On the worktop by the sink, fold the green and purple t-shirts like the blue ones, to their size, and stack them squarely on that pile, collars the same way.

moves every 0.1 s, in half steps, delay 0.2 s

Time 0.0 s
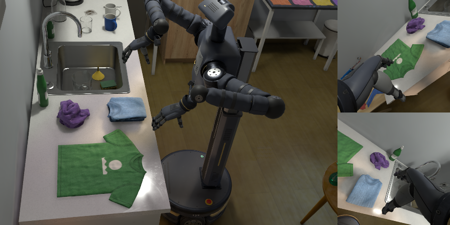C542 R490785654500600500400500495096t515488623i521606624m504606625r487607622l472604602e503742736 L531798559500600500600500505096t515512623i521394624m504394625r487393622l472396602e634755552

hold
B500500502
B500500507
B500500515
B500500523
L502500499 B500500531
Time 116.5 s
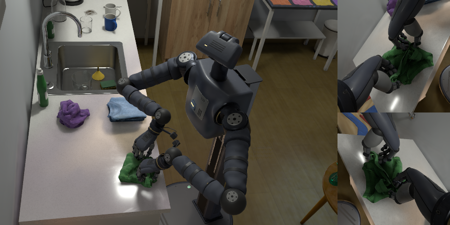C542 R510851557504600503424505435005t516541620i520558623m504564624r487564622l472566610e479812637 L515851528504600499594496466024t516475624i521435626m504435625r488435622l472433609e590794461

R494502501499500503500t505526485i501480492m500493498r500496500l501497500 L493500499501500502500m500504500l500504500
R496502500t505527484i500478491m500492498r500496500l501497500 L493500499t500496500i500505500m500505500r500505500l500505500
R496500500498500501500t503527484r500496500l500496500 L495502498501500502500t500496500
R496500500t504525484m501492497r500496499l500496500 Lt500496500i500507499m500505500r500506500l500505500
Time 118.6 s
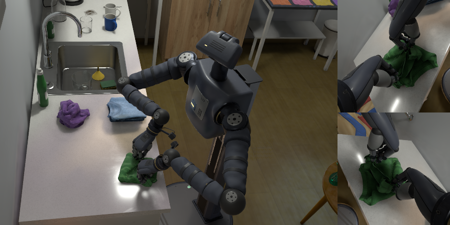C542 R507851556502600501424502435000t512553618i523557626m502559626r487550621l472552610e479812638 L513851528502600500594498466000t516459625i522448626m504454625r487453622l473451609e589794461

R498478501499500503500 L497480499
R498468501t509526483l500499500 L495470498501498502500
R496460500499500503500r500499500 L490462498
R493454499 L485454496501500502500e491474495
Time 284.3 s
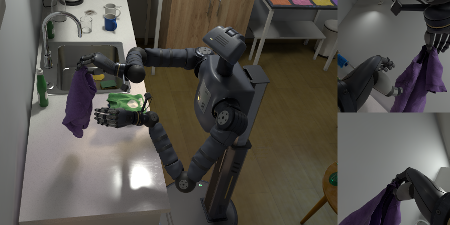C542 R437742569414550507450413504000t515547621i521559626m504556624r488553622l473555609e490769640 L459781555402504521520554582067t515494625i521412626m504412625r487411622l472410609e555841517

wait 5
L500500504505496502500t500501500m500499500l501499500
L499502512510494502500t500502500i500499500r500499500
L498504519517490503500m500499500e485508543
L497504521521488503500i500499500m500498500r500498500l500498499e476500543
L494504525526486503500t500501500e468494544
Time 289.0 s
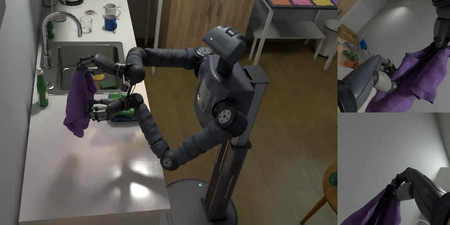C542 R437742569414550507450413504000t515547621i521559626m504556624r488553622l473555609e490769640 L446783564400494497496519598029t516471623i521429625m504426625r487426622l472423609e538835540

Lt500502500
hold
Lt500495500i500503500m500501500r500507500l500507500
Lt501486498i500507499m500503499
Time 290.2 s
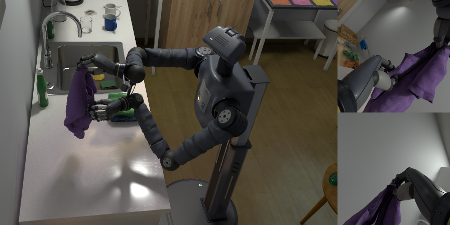C542 R437742569414550507450413504000t515547621i521559626m504556624r488553622l473555609e490769640 L446783564400494497496519598004t517456619i521440623m504434624r487434621l472432609e538835540

Lt500493497m500504499r500504500l501504500
Lt500492497i499508498m500504499r500504500l501503500
Lt500491496i499508497l500503500
Li499509497r500502500
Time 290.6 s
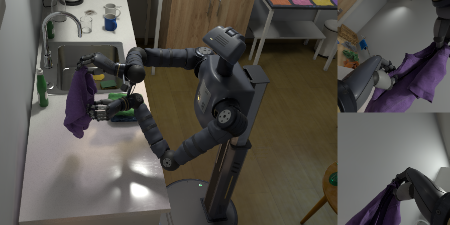C542 R437742569414550507450413504000t515547621i521559626m504556624r488553622l473555609e490769640 L446783564400494497496519598001t517456620i521441624m504439624r487439621l472437609e538835540

Lt501490496m500502500l500502500
Lr500501500
Lt501489496i500510497m500503499r500501500
Lr500501500l500501500
Lr500501500
Lt501488495i500511496m501503499r500502500l500501500
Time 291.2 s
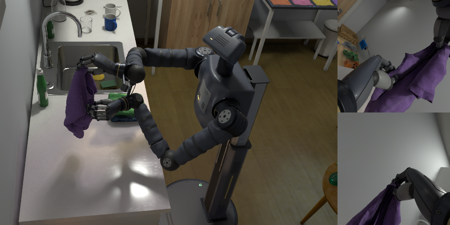C542 R437742569414550507450413504000t515547621i521559626m504556624r488553622l473555609e490769640 L446783564400494497496519598000t517456621i520441625m504441624r487443621l473441609e538835540

Ll500501500
hold
Li499512496m500504499
hold
R500500500500498500500 L500498496497502499500
R500500500499496498500 L501496488492504497500t500487495l500501500
R497502499499494498500 L499496480487506495500i499512496r500501500
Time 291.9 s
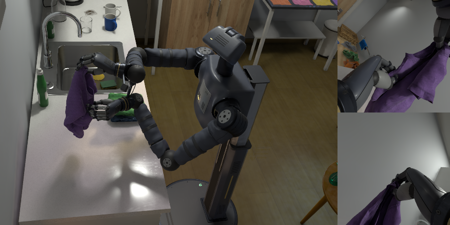C542 R437742569414550507450413503000t515547621i521559626m504556624r488553622l473555609e490769640 L446783564400495498497519598000t517456621i521441625m504442624r487445621l472443609e538835540

R497502499499492498500 L498492474484508494500
R496502500499490498500 L500490469479508494500i499513496m500504499l500501500
R496502500499490498500 L499488467477510494500e509490436
R496504500499488498500 L499488465477512494500t501486494r500501500e510486433
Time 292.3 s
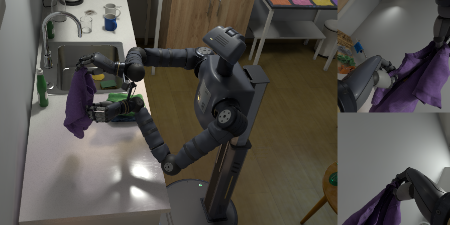C542 R437743568414551502449414501000t516547621i521559626m504556624r488553622l473555609e490770642 L445782559400498503502529596000t517456622i521440625m504442624r487446621l472444609e539835534

R496504500499488498500 L499486465477512494500i500514495m500505498l500501500e513484436
R496504500501488497500 L499486467477510494500e512482438
R496502500501488497500 L498486468477510494500
R496502500499488498500 L498486468476510492500t500485493r500501500
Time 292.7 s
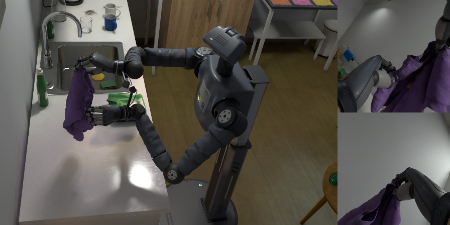C542 R436744568415553495448415497000t516547621i521559626m504556624r488553622l473555609e489772646 L445780552401504511511545588000t517456622i521441626m504443624r487447621l472445609e541832521

R496504500499488498500 L498486468476510492500
R496504500499488498500 L498484468477512494500
R496504500501488497500 L498484468477512494500
R496502500501488497500 L498484468476510492500
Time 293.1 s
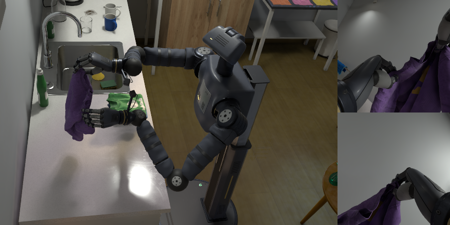C542 R435745568417554487447416492000t516547621i521559626m504556624r488553622l473555609e489773649 L445777546402512517521559578000t518456622i522441626m504444624r487448621l472445609e544827508

R496504500499488498500 L499482470476510492500
R496504500499490498500e500500518 L497482470477510494500e518454445
R495504498502490499500 L495482471477512494500
R495504498502488499500 L495484471476512492500
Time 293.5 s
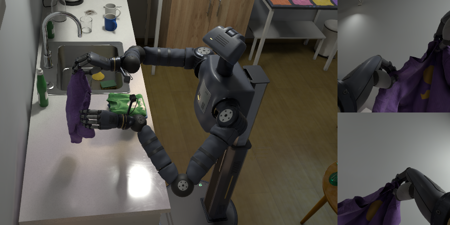C542 R434745567419555480446417488000t516547621i521559626m504556624r488553622l473555609e489775653 L444774539405521521530570564000t518456622i522441626m504444624r487448621l472445609e548820496

R495504498501488497500 L497482470478510491500
R496504500499488498500 L496482473478510491500
R496504500499488498500 L496480473477512494500
R496504500501488497500 L495480471477512494500
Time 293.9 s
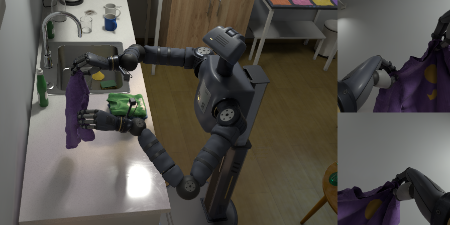C542 R433746566421556475446417483000t516547621i521559626m504556624r488553622l473555609e489775656 L443771533408530524538577551000t518456622i522441626m504444624r487448621l472445609e552810486

R496504497501488497500 L496480473476510492500
R496504497501488497500 L496478473476510492500
R495504498501488497500 L494478474477510494500
R495504498501488497500 L494476474477510494500
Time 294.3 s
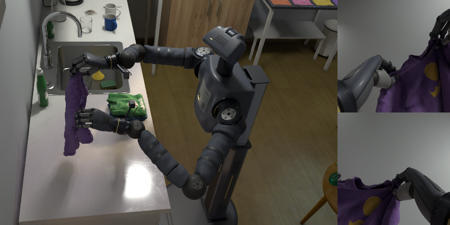C542 R432748566425558467447419477000t516547621i521559626m504556624r488553622l473555609e489776659 L442767527412540525547583531000t518456622i522441626m504444624r487448621l472445609e556799478

R495506498500490500500 L495476476476512492500
R496506497500490500500 L495476476476512492500
R496506497501488497500 L495476476477510494500
R495504498501488497500 L493476477477510494500
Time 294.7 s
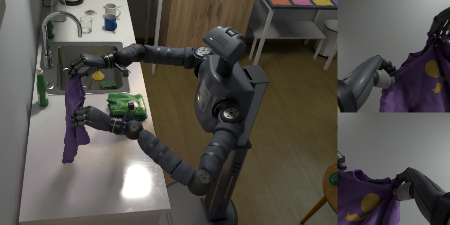C542 R431749565429559462448419473000t516547621i521559626m504556624r488553622l473555609e489777661 L441762521417550525553584512000t518456622i522441626m504444624r487448621l472445609e559786473

R495504498501488497500 L493476477479510493500
R496504500502490499500 L494478478480510492500e513416500
R497504499502492499500 L497480484484508494500e511426504
R499502498502494499500 L498484487488506497500e512438505
